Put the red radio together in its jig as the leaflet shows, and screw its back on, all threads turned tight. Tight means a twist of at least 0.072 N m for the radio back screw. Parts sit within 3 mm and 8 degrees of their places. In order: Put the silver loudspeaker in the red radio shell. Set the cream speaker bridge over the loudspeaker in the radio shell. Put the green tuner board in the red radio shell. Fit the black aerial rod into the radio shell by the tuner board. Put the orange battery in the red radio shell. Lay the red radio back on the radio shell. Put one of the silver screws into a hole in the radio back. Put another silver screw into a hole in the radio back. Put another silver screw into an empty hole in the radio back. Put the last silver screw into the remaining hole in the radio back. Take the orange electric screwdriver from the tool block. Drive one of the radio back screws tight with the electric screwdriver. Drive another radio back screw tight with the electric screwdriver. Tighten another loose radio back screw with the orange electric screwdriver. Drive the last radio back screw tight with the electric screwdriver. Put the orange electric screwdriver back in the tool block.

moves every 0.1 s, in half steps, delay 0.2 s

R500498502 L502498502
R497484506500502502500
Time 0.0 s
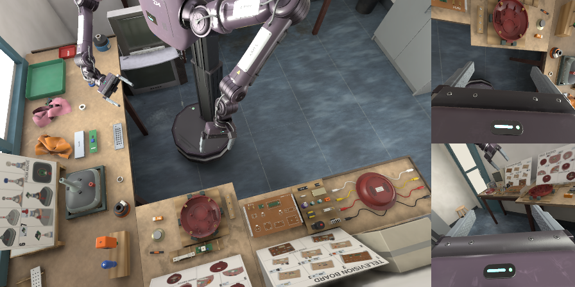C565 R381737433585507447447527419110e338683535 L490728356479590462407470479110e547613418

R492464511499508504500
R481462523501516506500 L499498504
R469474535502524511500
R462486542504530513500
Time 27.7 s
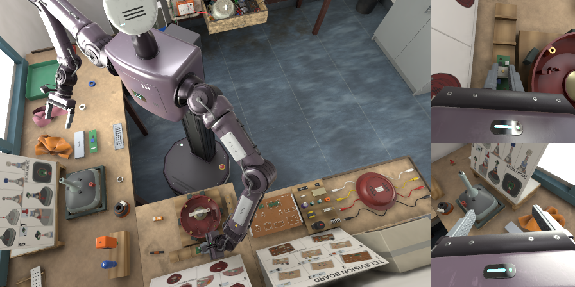C565 R306737395465557426410500543110e337627472 L472806263442580487477499597019e528687315

L497440560496500511500
L495450580495498515500
L495464593497498518500
L496482589497498518500
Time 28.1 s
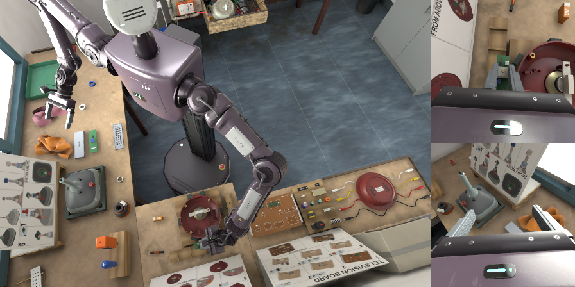C565 R306737395465557426410500543110e338627472 L472794269439578485477500597019e537678320

L496502575495500515500
L497526546498500510500
L499540516499500504500
L500528502
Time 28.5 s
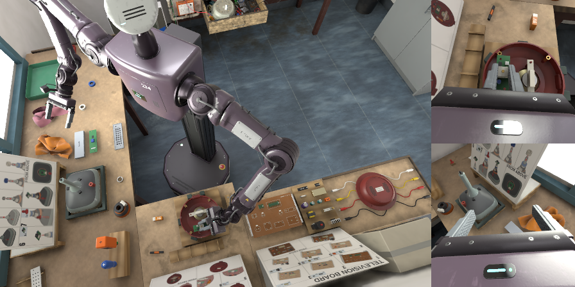C565 R306737395465557426410500543110e337627472 L471790288430569482476500597019e544674327

hold
hold
L502498502
hold
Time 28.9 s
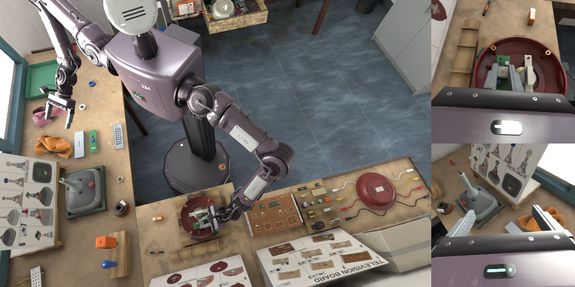C565 R306737395465557426410500543110e337627472 L470796289429568482476500597019e541678325

hold
L500512500
L500524500500500498500
L502524502
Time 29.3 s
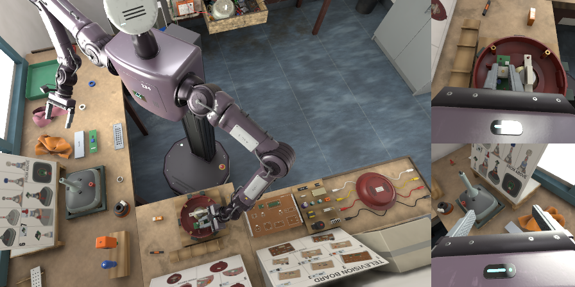C565 R306737395465557426410500543110e337627472 L470796290429568482475500597019e542678325

L502518500e488512490
L500514502e488510490
L500512500
hold
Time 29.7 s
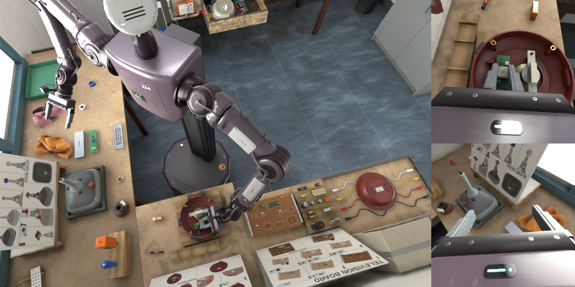C565 R306737395465557426410500543110e338627472 L470801290430569482476500597019e539682323

L502502502
hold
hold
L502502502500500500510
L502502502500500500507
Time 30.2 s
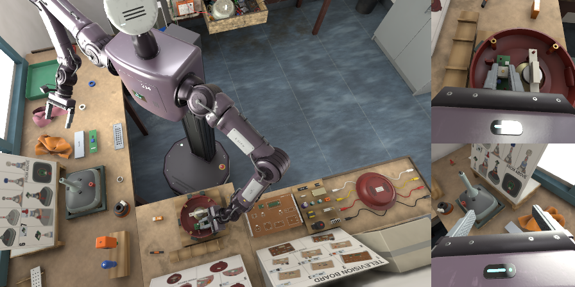C565 R306737395465557426410500543110e338627472 L470802289430569482476500597019e538683323

hold
hold
hold
hold
L502486502
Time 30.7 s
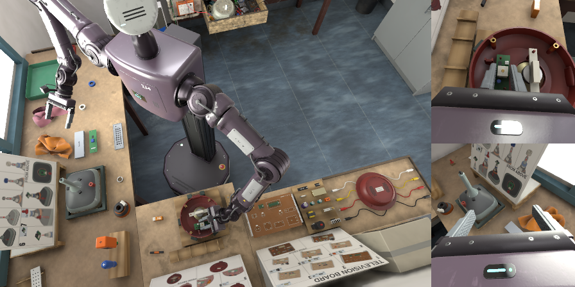C565 R306737395465557426410500543110e338627472 L470802289430569482476500597026e538683323

L502464502
L483454493500502500494
L455462477500504498500
L434478463501508496500
L419492456501510494500
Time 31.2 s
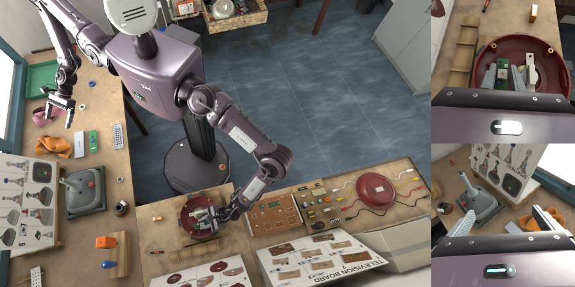C565 R306737395465557426410500543110e338627472 L469796289430569482476500597026e540679324

L415498454501510494500
L413500453501508494500
L417500454501508494500
L415500454499510496500e427518458
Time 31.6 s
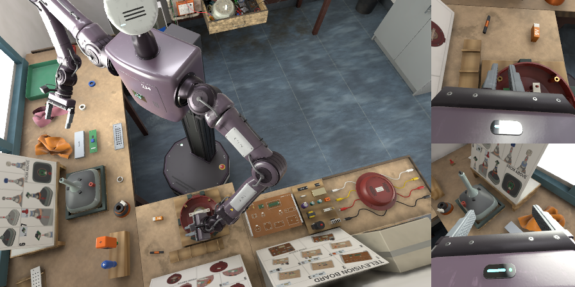C565 R306737395465557426410500543110e338627472 L452794279431571488482500598020e533681318

L415500454499510494500
L415500454501510494500
L417504454501508496500
L421510457499508496500
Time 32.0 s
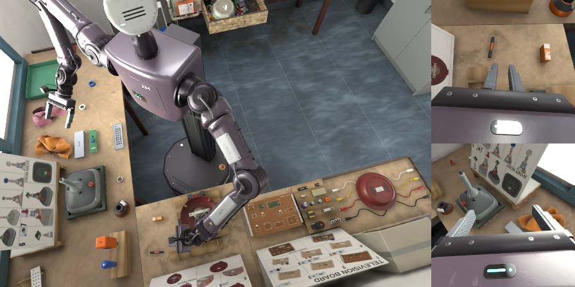C565 R306737395465557426410500543110e338627472 L434794269433574493490500599020e518686309

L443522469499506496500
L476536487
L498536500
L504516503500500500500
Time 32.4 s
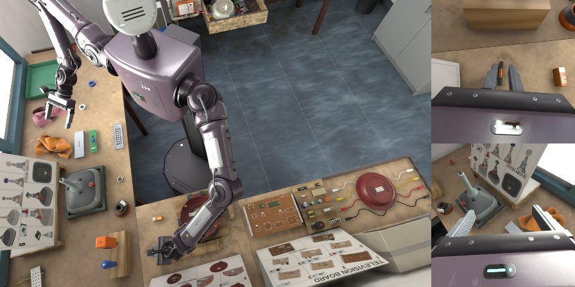C565 R306738395465557426410500543110e338627472 L417797259436576497496500600020e499691305

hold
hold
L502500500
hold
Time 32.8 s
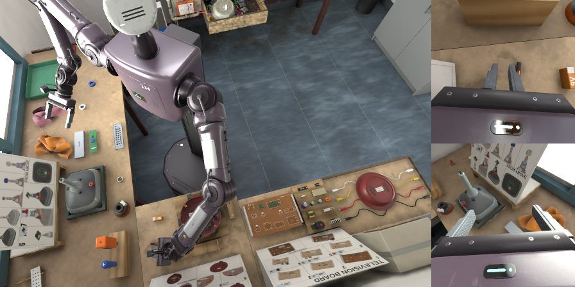C565 R306737395465557426410500543110e338627472 L416802259436577498496500600020e496694305

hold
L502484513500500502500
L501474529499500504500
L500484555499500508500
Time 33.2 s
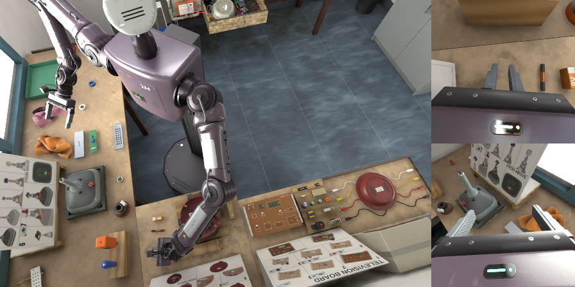C565 R306737395465557426410500543110e338627472 L416802259436577497496500600020e495695305

L500502577500500512500
L498508587500500512500
L497510583500500512500
L497524558500500510500
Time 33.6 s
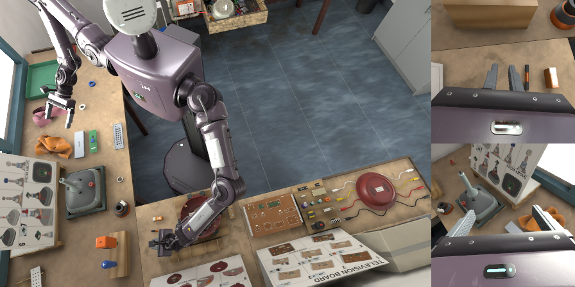C565 R306737395465557426410500543110e338627472 L416800270432573497496500600020e504693307

L500538533
L500540512
L501534504500500502500
L502518502
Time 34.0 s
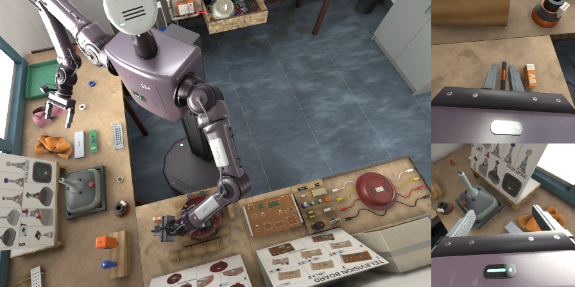C565 R306737395465557426410500543110e338627472 L415805283427569497496500600020e507698310

hold
L502498500
L504500501500500500480
L502500500
